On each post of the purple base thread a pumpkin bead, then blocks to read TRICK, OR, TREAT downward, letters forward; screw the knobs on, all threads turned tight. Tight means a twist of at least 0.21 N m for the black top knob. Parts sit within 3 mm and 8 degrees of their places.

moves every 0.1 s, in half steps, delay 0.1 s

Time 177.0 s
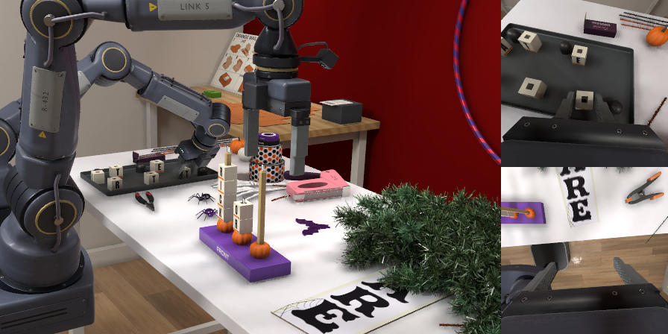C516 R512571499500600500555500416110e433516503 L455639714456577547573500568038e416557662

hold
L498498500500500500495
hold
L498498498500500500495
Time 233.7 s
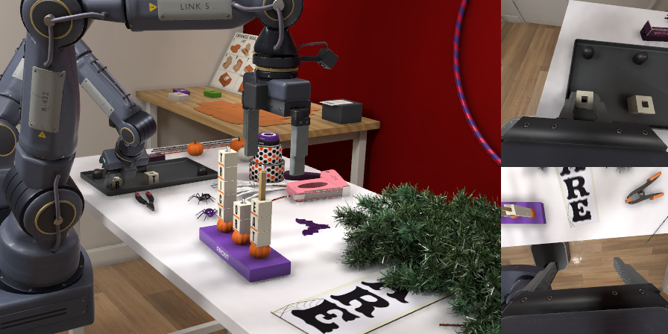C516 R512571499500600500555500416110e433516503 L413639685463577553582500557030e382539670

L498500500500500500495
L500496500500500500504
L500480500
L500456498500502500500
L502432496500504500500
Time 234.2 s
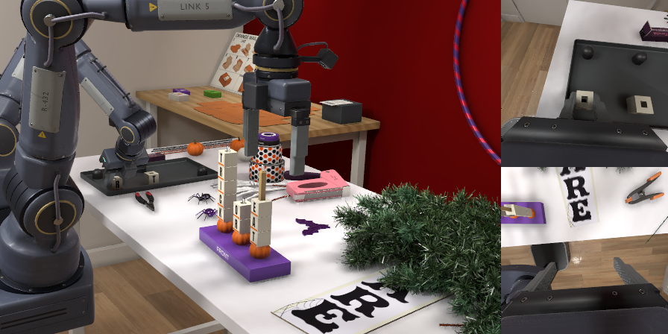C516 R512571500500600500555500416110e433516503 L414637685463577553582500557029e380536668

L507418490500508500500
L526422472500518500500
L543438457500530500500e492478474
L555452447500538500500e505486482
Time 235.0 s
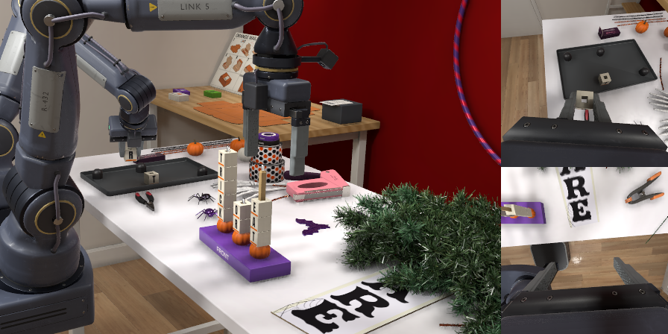C516 R512571499500600500555500416110e433516503 L430613670485577563597500523029e377527658

L555466445500538500500
L557464442500540500500
L559464442500540500500
L557466442500540500500
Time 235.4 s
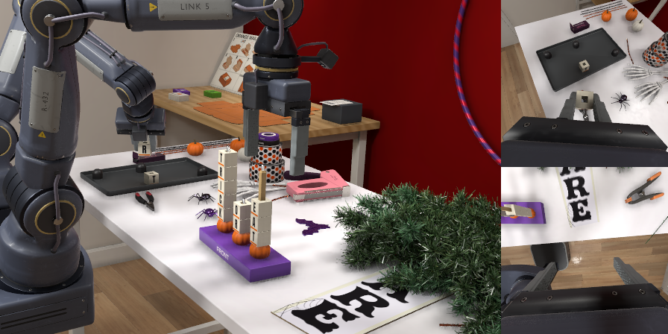C516 R512571499500600500555500416110e433516503 L440607660501576564600500499029e379526655

L558464440500540500500e516500495
L556464440500540498500e516502497
L555466443500538498500
L556464440500540500500
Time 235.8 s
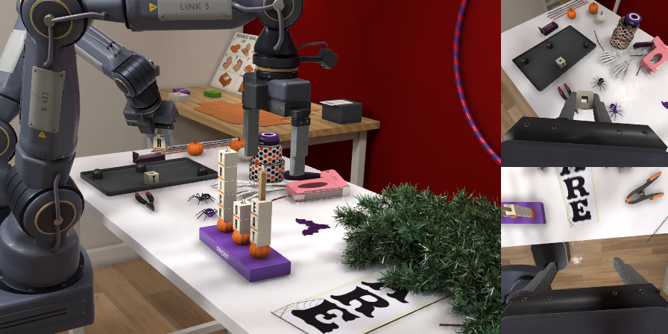C516 R512571499500600500555500416110e433516503 L452600648518576562596501471029e382526654

L556464440500540500500
L556464440498540500500
L554464441498540498500
L554466439500540498500e524510499
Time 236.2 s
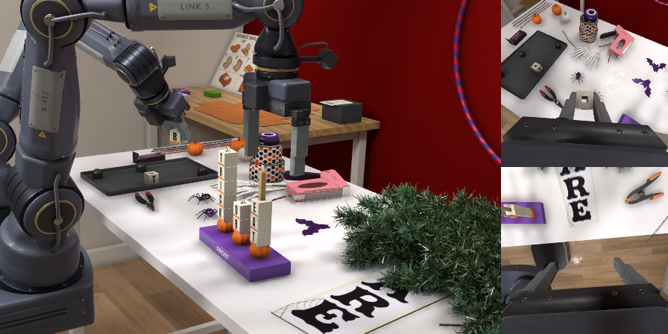C516 R512571499500600500555500416110e433516503 L466592634536577553582501442029e387526651

L554466439500540498500e530512500
L556466436500538500500e532512496
L558464430500538500500e537512490
L559468418500534498500e551516481
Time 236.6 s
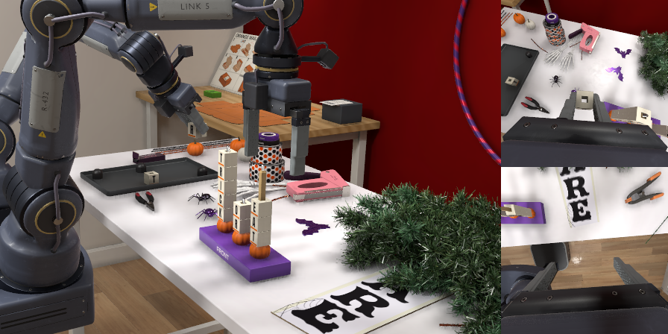C516 R512571499500600500555500416110e433516503 L476586623548577542565500424029e391528651

L563474410500530498500e564518470
L560486402500520498500e577520451
L556496400e580522437
L554502397e579526423
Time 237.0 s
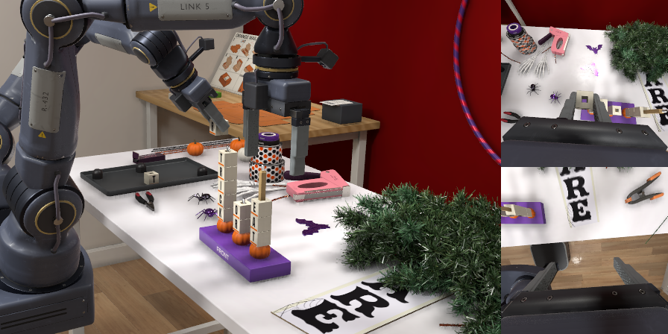C516 R512571499500600500555500416110e433516503 L491581602556577531548500412029e408532641

L552502397e573528415
L552502397e567530408
L550502401e558532404
L547502411
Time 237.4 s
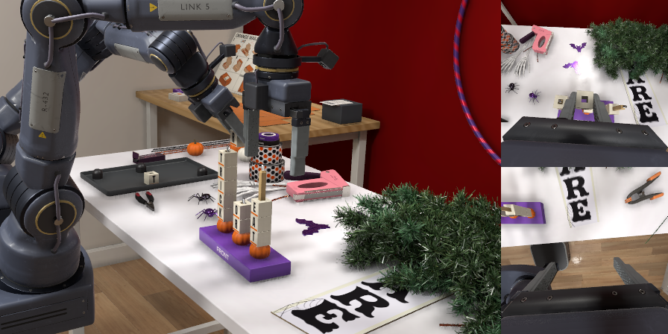C516 R512571499500600500555500416110e433516503 L501582584556577531548500412029e420537627

L541502419
L530500440
L518498461
L507498484
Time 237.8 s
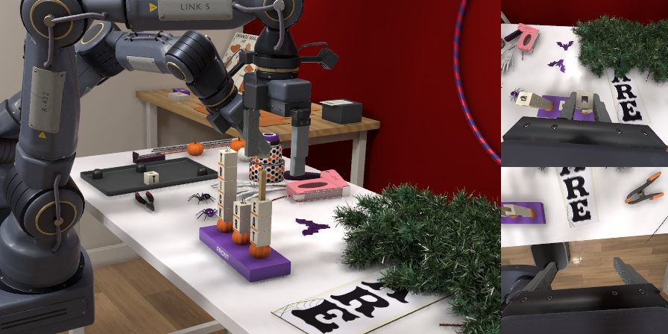C516 R512571499500600500555500416110e433516503 L510583566556577531548500412029e428544608

hold
hold
hold
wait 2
L494496502
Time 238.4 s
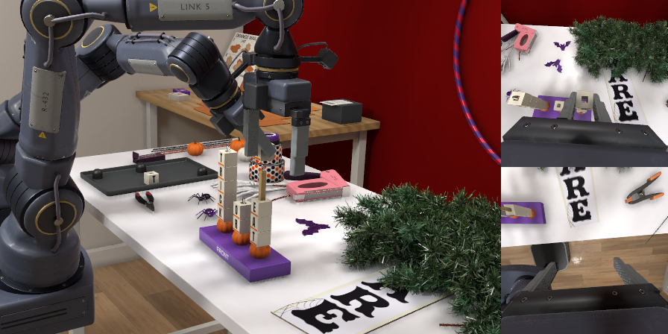C516 R512571499500600500555500416110e433516503 L511583565557576531548500412029e428544607

hold
hold
hold
L496510500
L496522500500500502500
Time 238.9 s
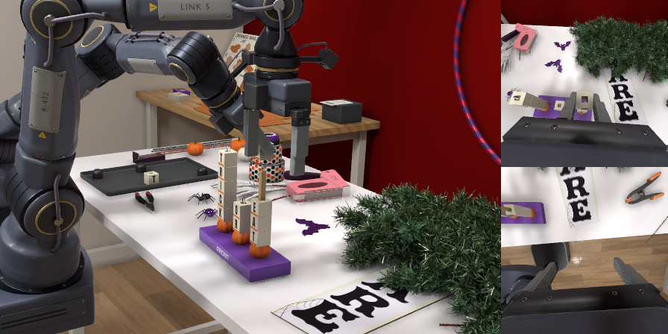C516 R512571499500600500555500416110e433516503 L511583565557576531548500412029e428543607

L496530500
L496530500
L496536500e510516507
L498544502e513518509
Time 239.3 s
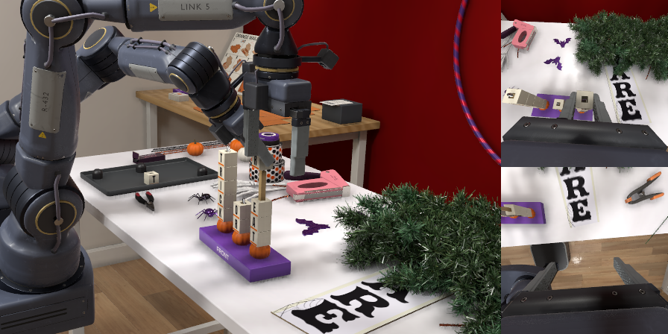C516 R512571499500600500555500416110e433516503 L510589565556577531548501412029e429545609

L496558500e514520507
L496558500e512518505
L496546500e510516503
L496530500
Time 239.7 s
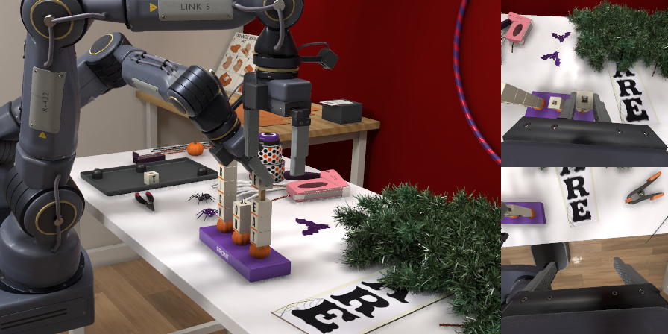C516 R512571499500600500555500416110e433516503 L511599565556577531548501412029e431548610

L496512500
hold
hold
hold
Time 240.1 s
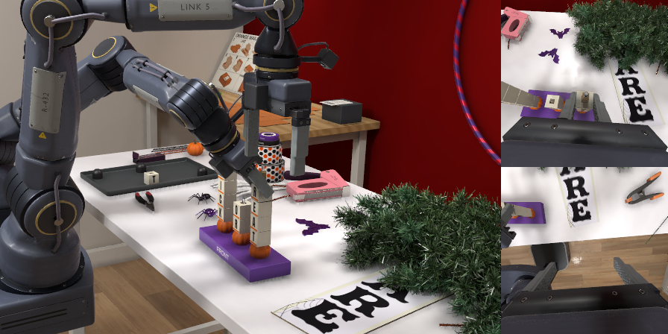C516 R512571499500600500555500416110e433516503 L511603565556577531548501412029e432550610

L496498500500500500510
L496498500500500500509
hold
hold
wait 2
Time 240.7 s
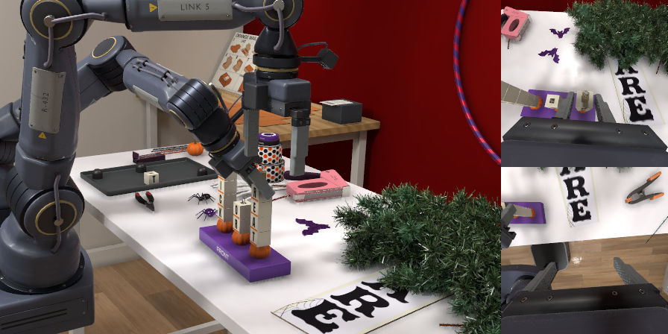C516 R512571499500600500555500416110e433516503 L510603565556577531548501412038e432550610

L488496497
L473492488
L449488481
L425486481500496498500
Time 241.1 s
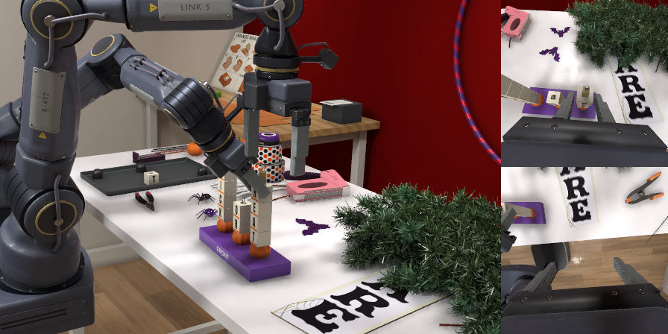C516 R512571499500600500555500416110e433516503 L506602563556577531548501412038e430547610

L414486509500486500500e477468515
L421492553500474500500e478472535
L433496592500466500500e475472554
L436498606500464500500e470472560
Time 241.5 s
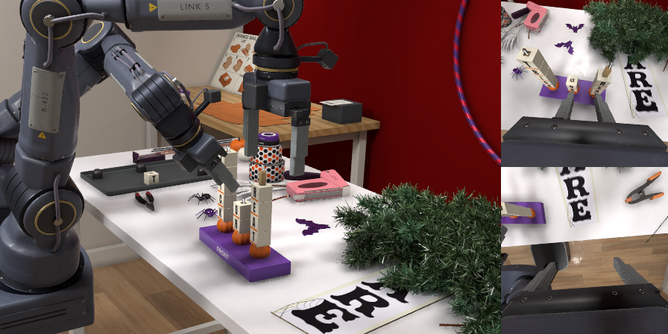C516 R512571499500600500555500416110e433516503 L492600568553576537558500418038e426542614

L437498610500464502500e466474560
L438500606500464502500e463476556
L440500608500462500500e461476554
L440500608500462500500e459478555
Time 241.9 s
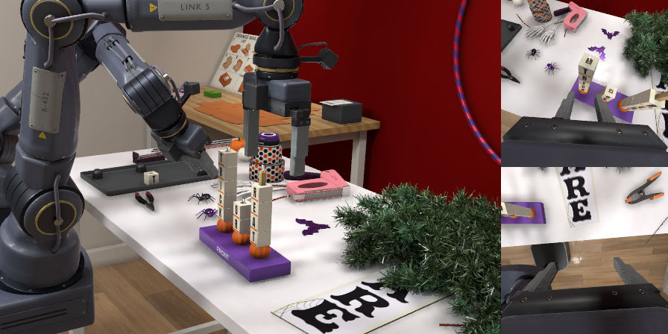C516 R512571499500600500555500416110e433516503 L480600589542577549576500435038e419536626

L441502610500462500500e457482555
L444506606500464500500e457486551
L447512609500464502500e457488551
L450518607500464502500e461494546
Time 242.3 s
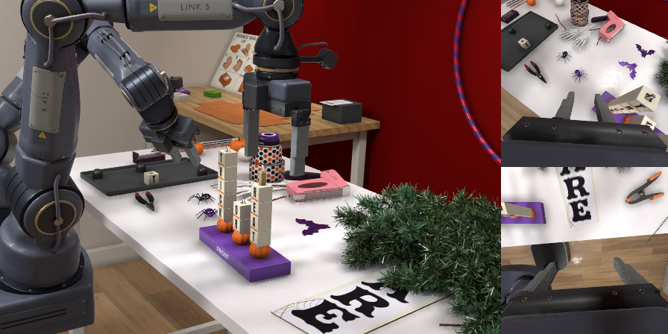C516 R512571499500600500555500416110e433516503 L468601611528577558590499456038e410532637

L455524609500464500500e465498544
L458528607500464500500e467500542
L459528609500464500500e468502540
L459528609500464500500e470504538
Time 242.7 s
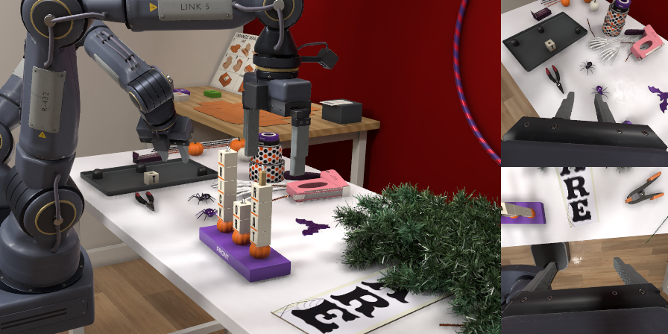C516 R512571499500600500555500416110e433516503 L460607633513577563598500480038e402531647

L459526609502464500500e470506538
L460528605500464500500
L460528605500464500500
L460526603500466500500
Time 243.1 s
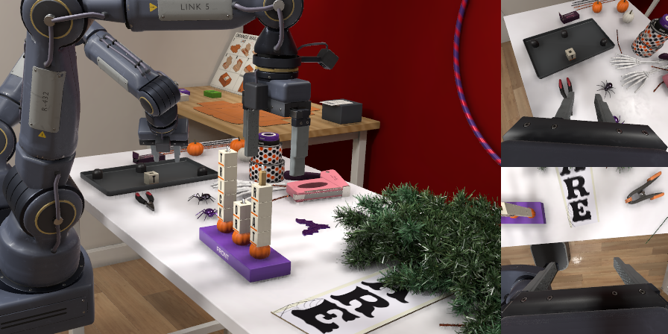C516 R512571499500600500555500416110e433516503 L452613655496577564600500506038e396532654

L458528605500466500500
L458528605500464500500e480520535
L458528605502464500500e484524537
L460528603502466500500
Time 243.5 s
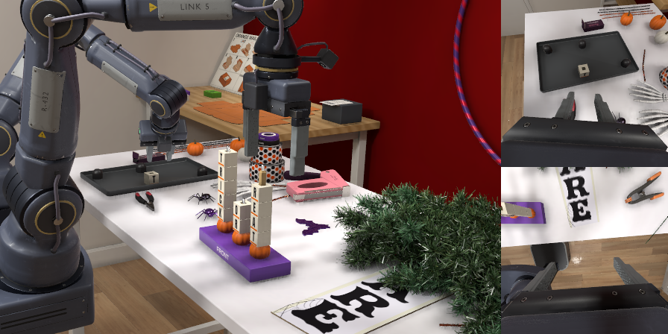C516 R512571499500600500555500416110e433516503 L443619679478577560594500534038e390536663

L464526596500468500500
L467522584500472500500
L474518568500476500500
L481512549502484500500
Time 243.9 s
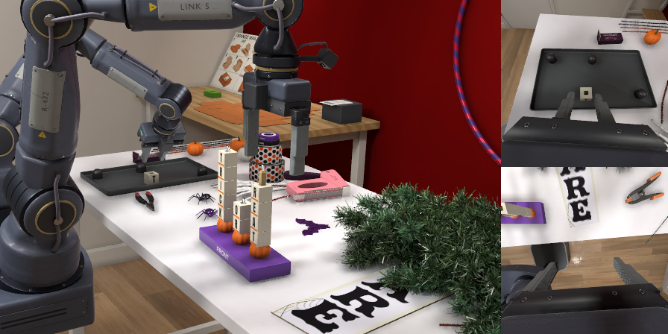C516 R512571499500600500555500416110e433516503 L437624695467577555586500551038e389539667

L490506527502492500500
hold
L496500500
L498500498500500498500
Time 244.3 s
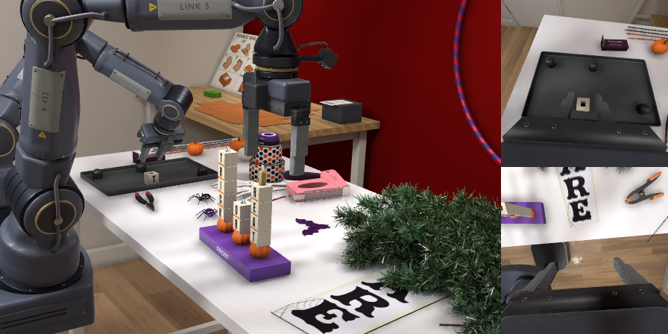C516 R512571499500600500555500416110e433516503 L435625700464576554583500556038e389541669

hold
L498498500
L498504500
L498518500500498500500
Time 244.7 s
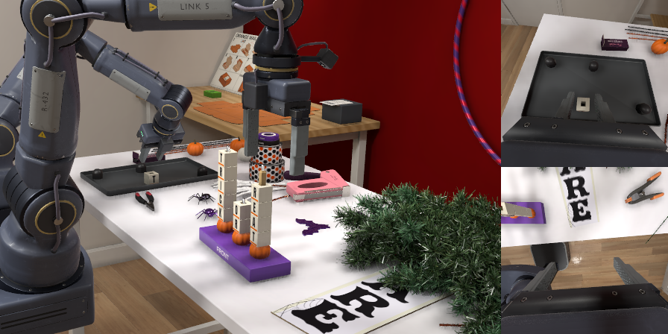C516 R512571499500600500555500416110e433516503 L435625700464577553583500556038e389541669

L498534498e513522513
L500544498e517528517
L498544498
L498540500
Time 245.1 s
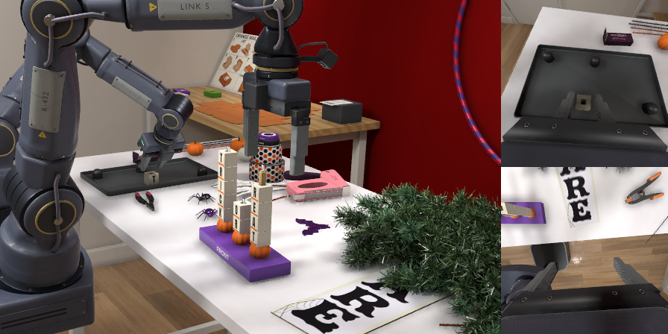C516 R512571499500600500555500416110e433516503 L435633700464577553582500557038e391544671

L498532500
L498522500
L498512500
hold
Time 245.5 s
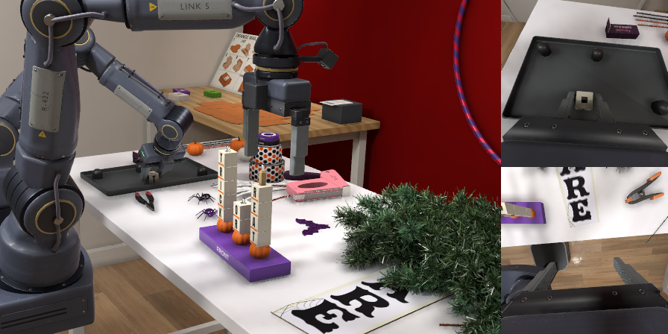C516 R512571499500600500555500416110e433516503 L435639700464577553582500557038e393547672

hold
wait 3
L500500498
hold
hold
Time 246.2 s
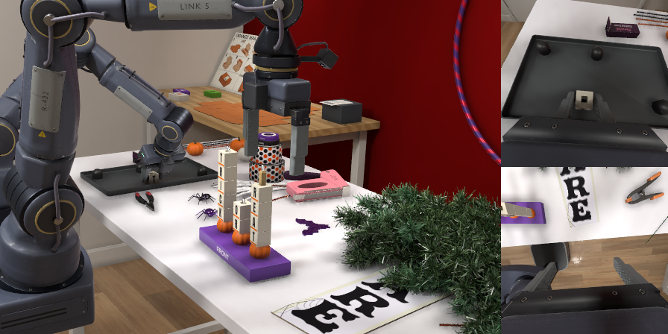C516 R512571499500600500555500416110e433516503 L435639700464577553582500557038e394548672

hold
L498498500500500500495
hold
L498498500500500500495
hold
L498500500500500500495
L498500500500500500495
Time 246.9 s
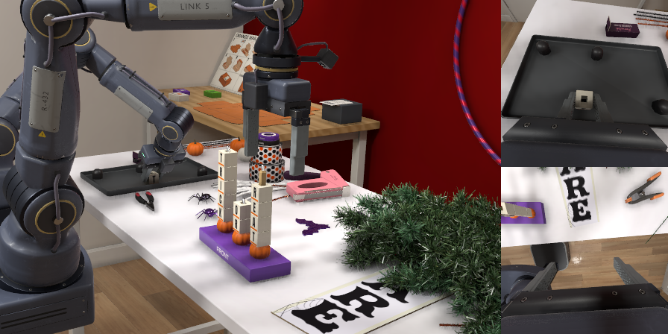C516 R512571499500600500555500416110e433516503 L435639700464577553582500557033e394548672

hold
L498498498500500500495
L498498498500500500495
hold
